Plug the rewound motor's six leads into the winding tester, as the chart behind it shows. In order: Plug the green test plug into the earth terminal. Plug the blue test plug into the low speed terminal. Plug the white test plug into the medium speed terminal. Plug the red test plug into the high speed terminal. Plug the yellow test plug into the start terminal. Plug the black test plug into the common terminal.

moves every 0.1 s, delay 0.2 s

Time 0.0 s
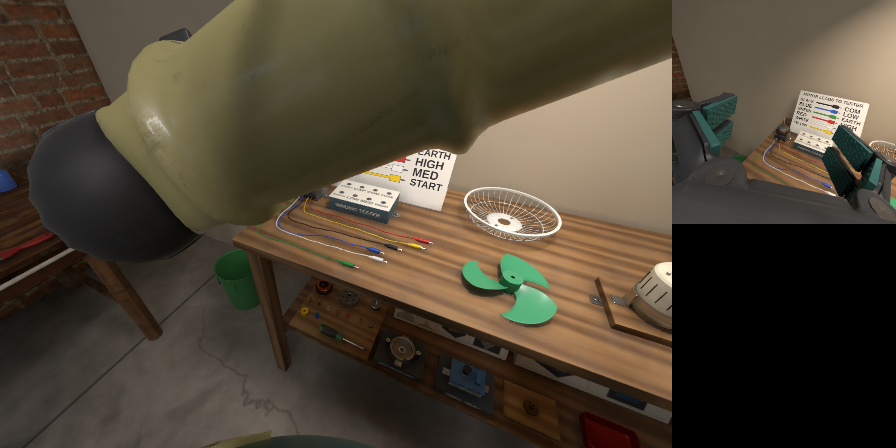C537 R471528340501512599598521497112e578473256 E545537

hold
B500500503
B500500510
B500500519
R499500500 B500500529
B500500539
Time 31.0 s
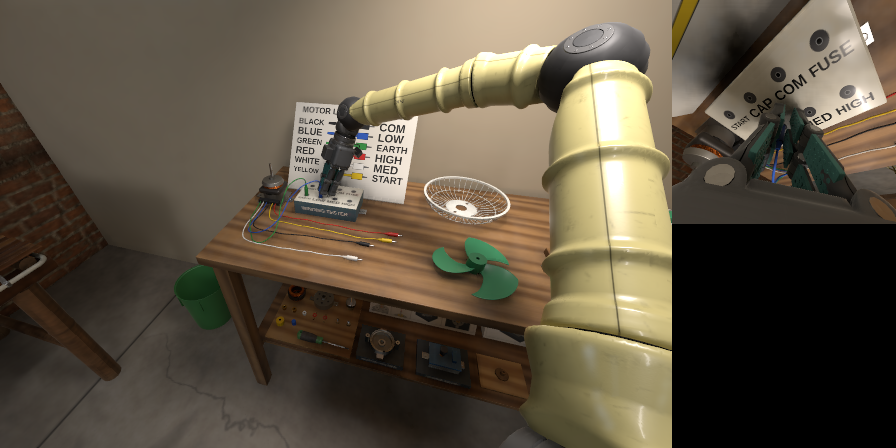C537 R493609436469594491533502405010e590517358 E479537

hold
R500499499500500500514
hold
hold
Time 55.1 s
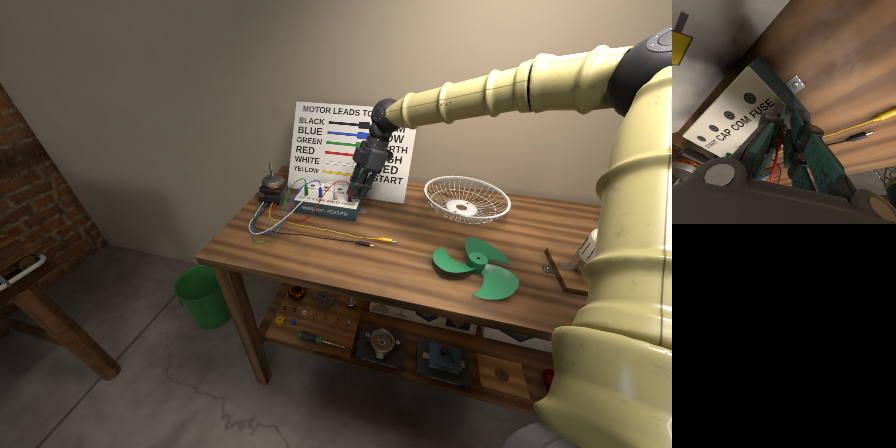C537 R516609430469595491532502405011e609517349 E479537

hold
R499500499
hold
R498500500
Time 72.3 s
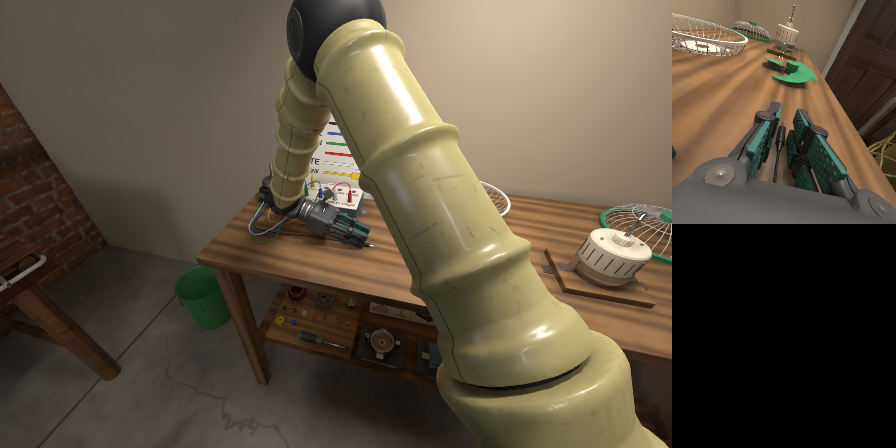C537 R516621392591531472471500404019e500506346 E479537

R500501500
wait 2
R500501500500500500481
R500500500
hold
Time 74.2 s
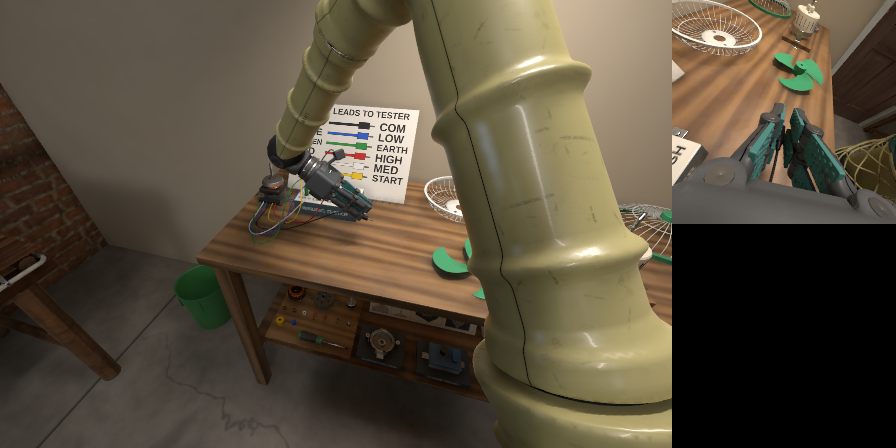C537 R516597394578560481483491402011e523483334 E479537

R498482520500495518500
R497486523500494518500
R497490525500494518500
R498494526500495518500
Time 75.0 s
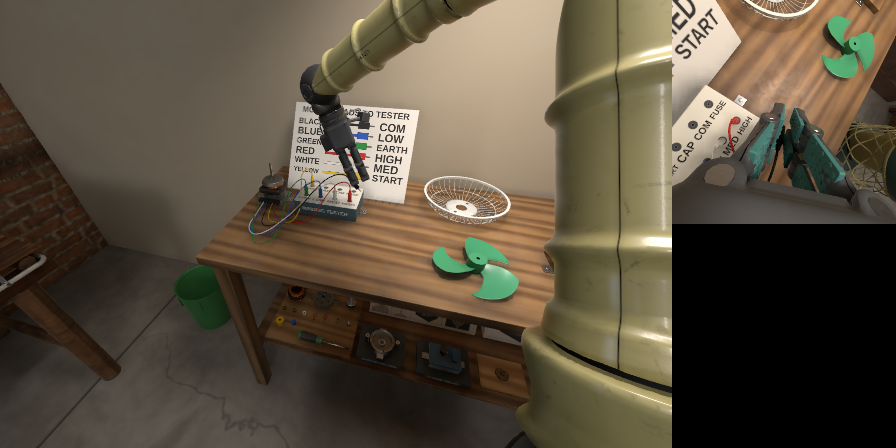C537 R514585413538592490505487401011e559480334 E479537

R496501529500495519500
R496501530500494519500
R495501531501494518500
R494502532501495518500
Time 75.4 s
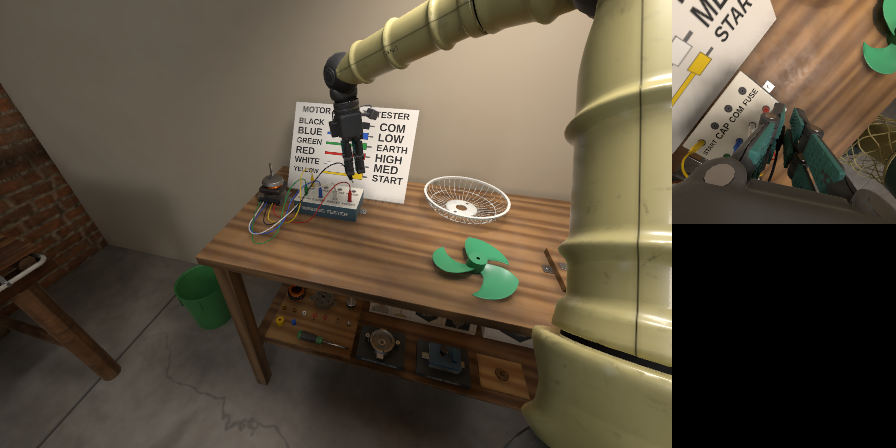C537 R512585425513599491517489402011e574488340 E479537

R493503534500495518500
R493507534500495518500
R494521530500495518500
R495534522500495516500e523545522
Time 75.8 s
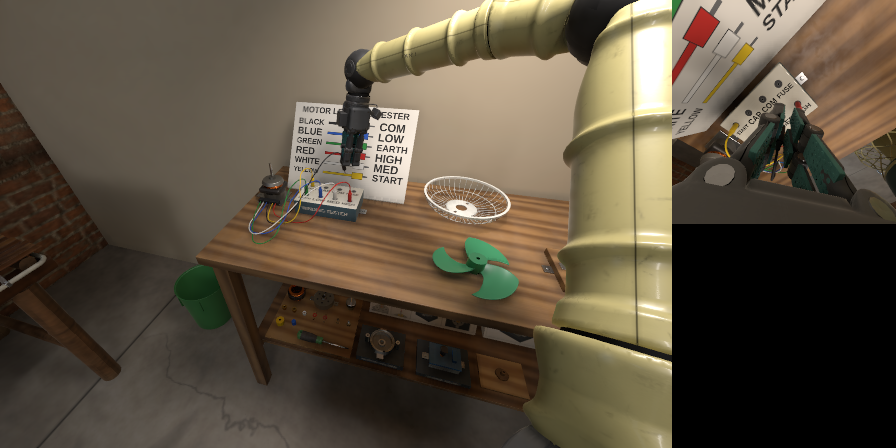C537 R510586440487599491527495404011e585501348 E479537

R497534512e522540517
R499527503501500503500e513524509
R498516498501500501500e505510503
R499508498
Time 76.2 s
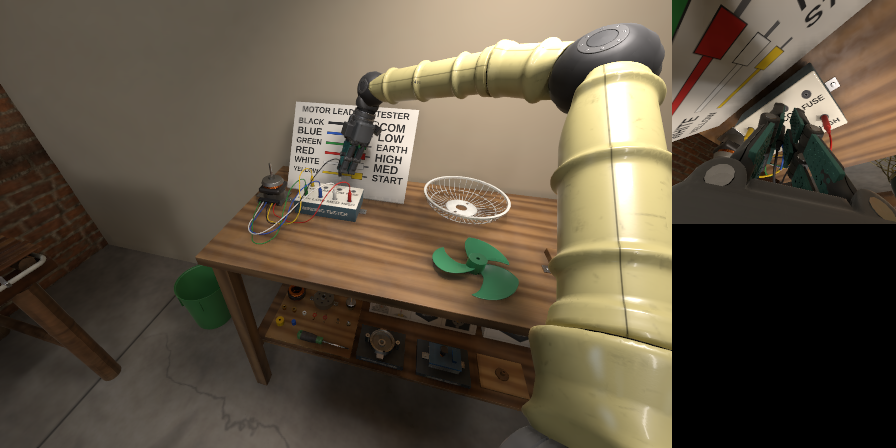C537 R508598448470595490532500405011e593518356 E479537

R500504499
hold
hold
R498499500
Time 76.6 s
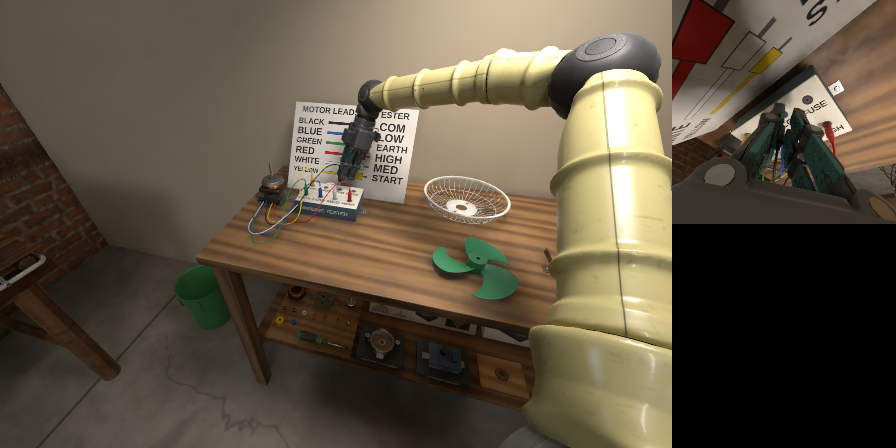C537 R508602448470595490533501405011e595520358 E479537

hold
hold
R501500499
hold
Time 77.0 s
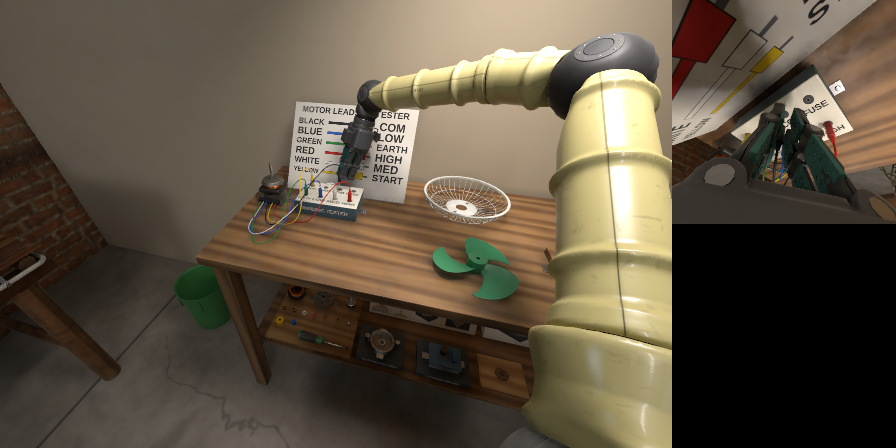C537 R508602448470595490533501405011e594520358 E479537

hold
hold
R499502499
R500505499
R500507500
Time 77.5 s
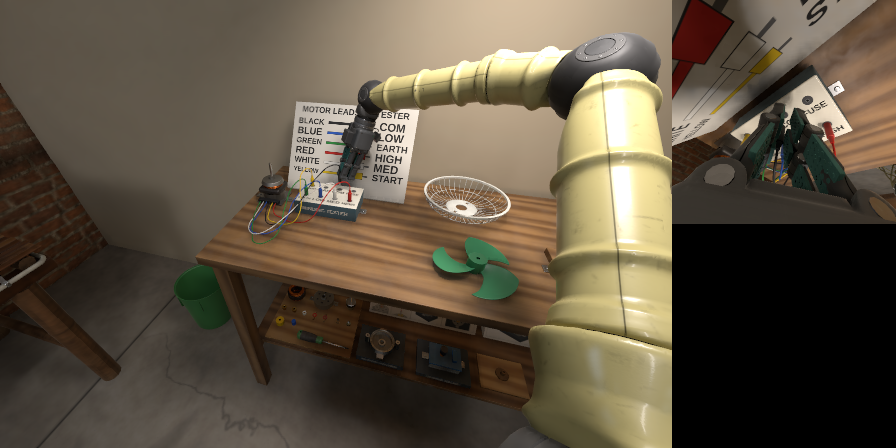C537 R508602448470595490533501405011e595520358 E479537

R500507500
R500506500
R500505499
R499505499
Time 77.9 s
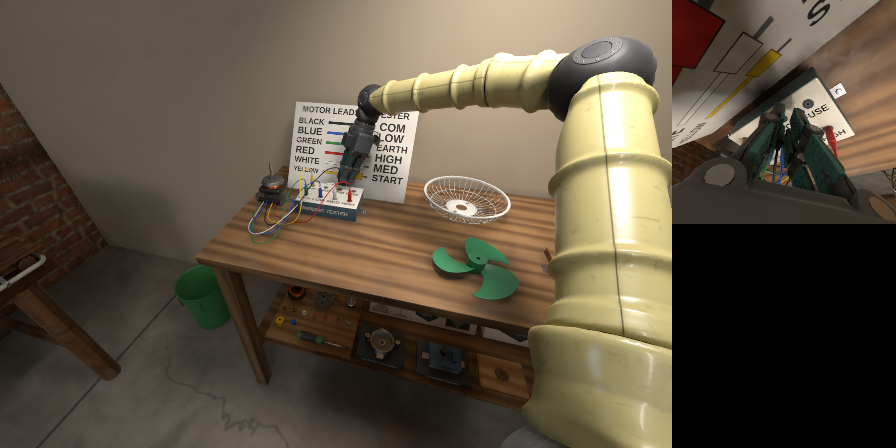C537 R508605448470595490533501405011e595521358 E479537

R499505500
R500507500500500500500
R500508499
R500509499
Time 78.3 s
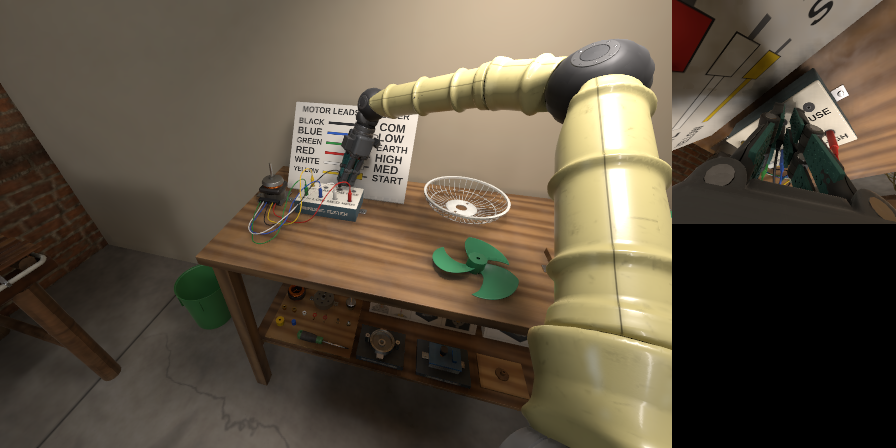C537 R508607448470595491532501405011e595522359 E479537

R500508499
R500510500
R500511500
hold
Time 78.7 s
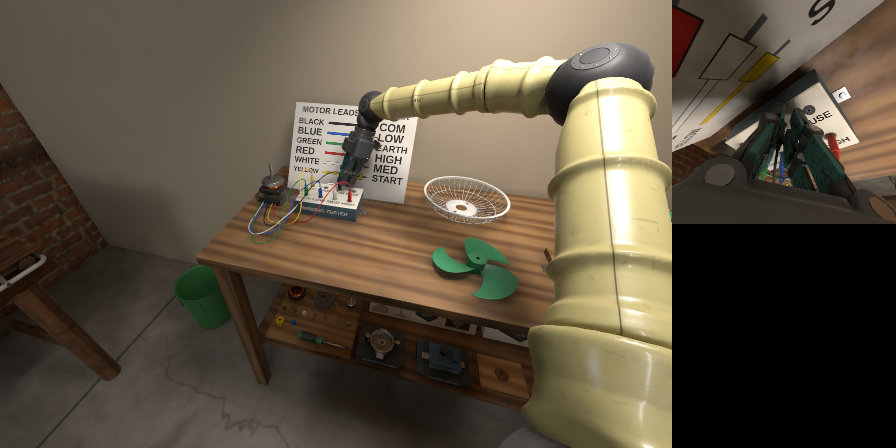C537 R509608448468594491532502405011e596523359 E479537

hold
R500503499
R500499499
hold
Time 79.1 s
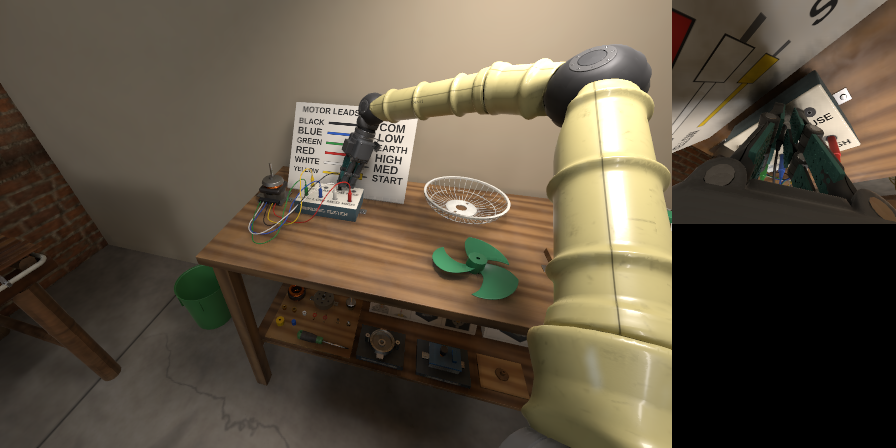C537 R509609448468594491532502405011e596524360 E479537

hold
R500499500500500499514
hold
hold
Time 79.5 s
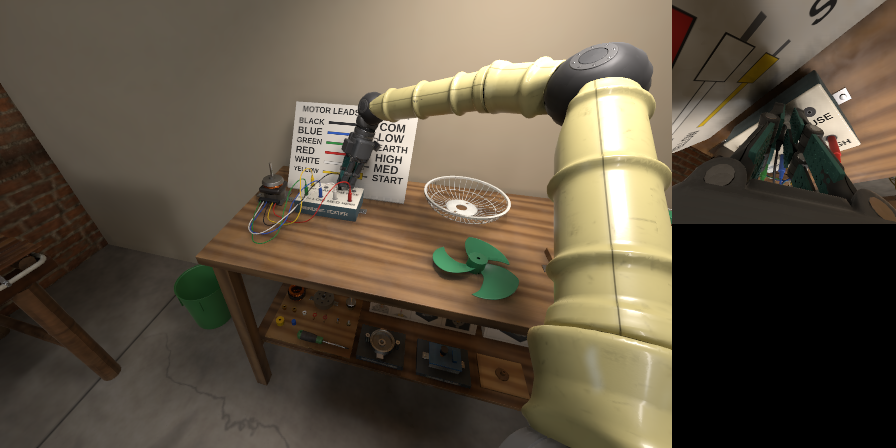C537 R508609448469595491532501405011e595523359 E479537

R499500499
hold
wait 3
R501494500500500500511
R505486501
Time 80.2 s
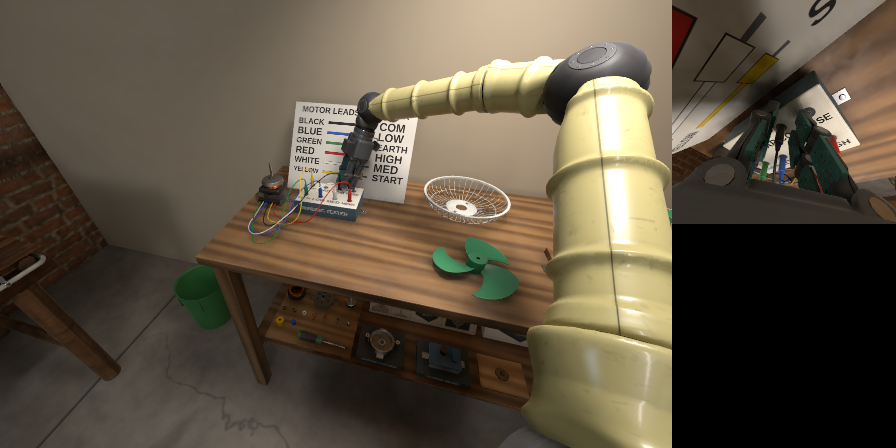C537 R508609448470595491532501405025e595523359 E479537

R509475502500501501500
R512466502500503502500
R515461495500508504500
R516460487500512506500
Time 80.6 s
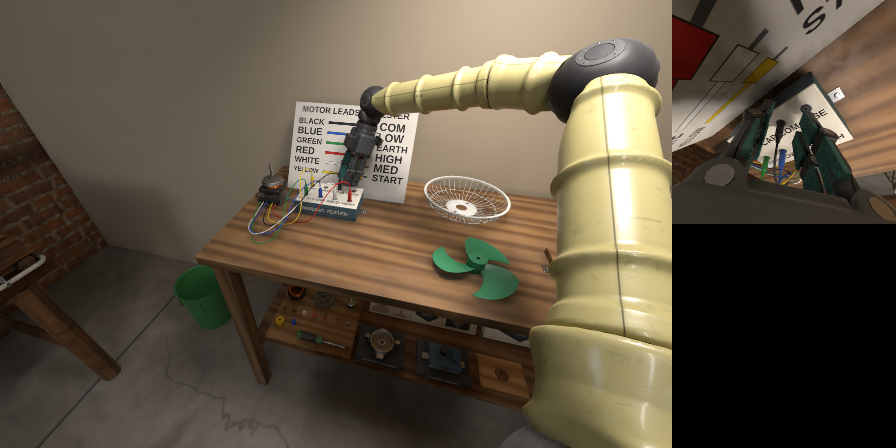C537 R511603448469595491532501405036e596521358 E479537

R514465476499514508500
R510474467499515508500
R508481462499515508500
R508483460499515508500
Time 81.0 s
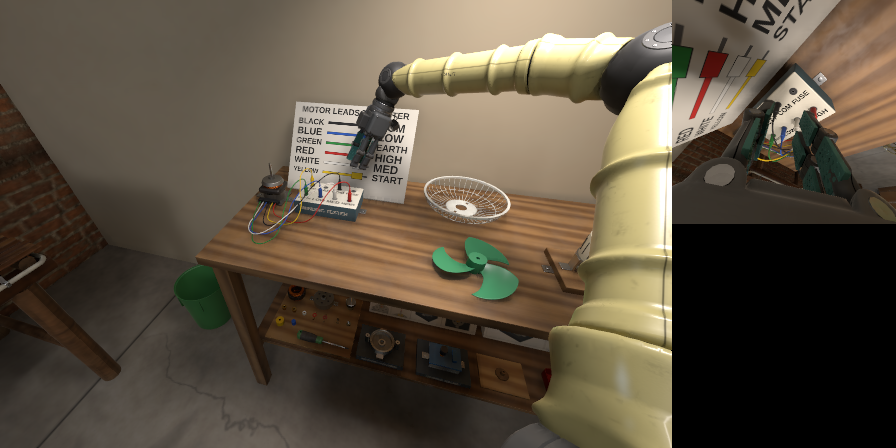C537 R517587443460592497516503401036e609516348 E479537

R508484459498514508500e548511467
R507484459498514507500e546516468
R507487464499511506500
R504488469499508505500
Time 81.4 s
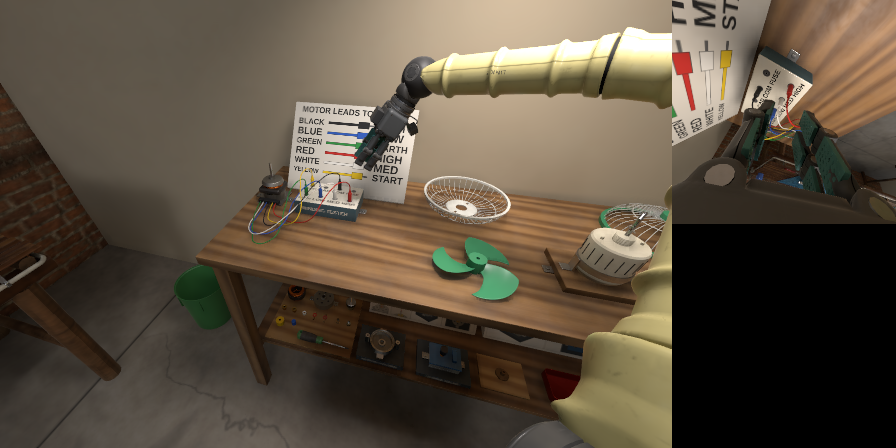C537 R521580426449586506493503400036e629517333 E479537

R502491478499505503500e518508484
R502495487499503501500e512509492
R501498495
hold
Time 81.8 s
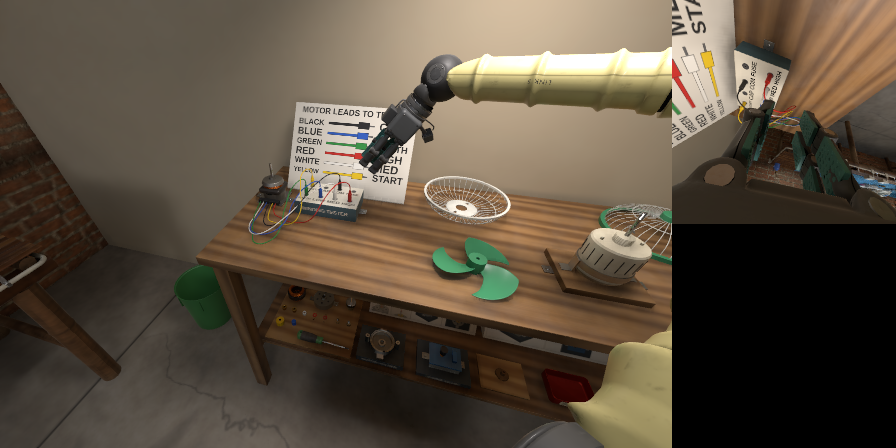C537 R523574413444582513479501402036e642521322 E479537

hold
hold
hold
hold
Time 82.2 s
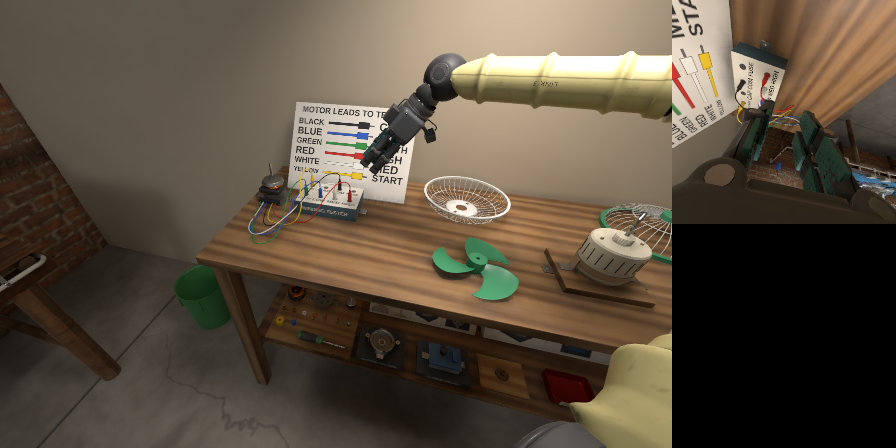C537 R524574411444582513478500403036e643522321 E479537

hold
R498499499
hold
hold
R501500500
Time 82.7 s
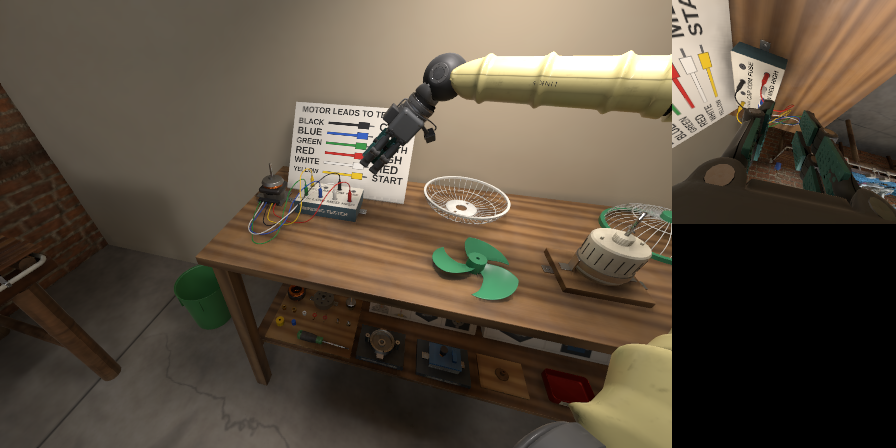C537 R523574411444582513478500403036e643522321 E479537

hold
hold
hold
hold
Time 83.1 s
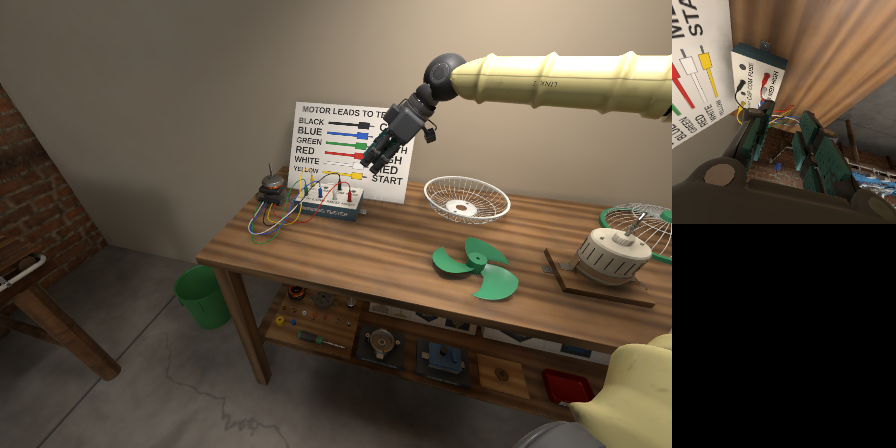C537 R524574411444582513478500403036e643522321 E479537

hold
hold
hold
hold
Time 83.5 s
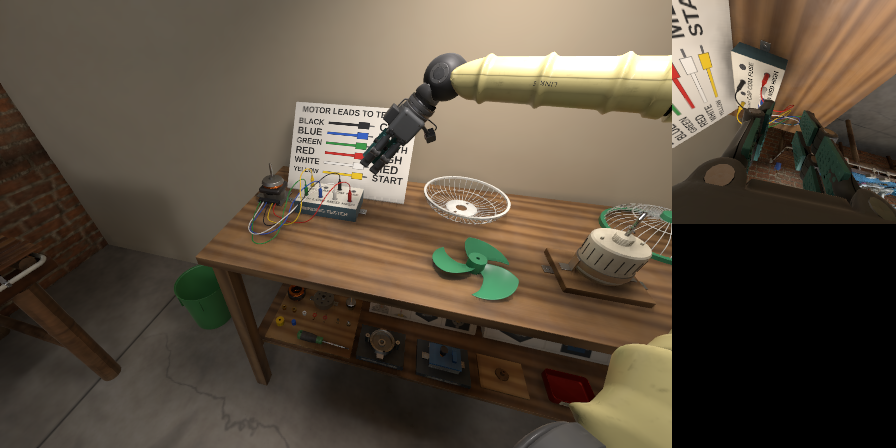C537 R524574411444582513478500403036e643522321 E479537

done
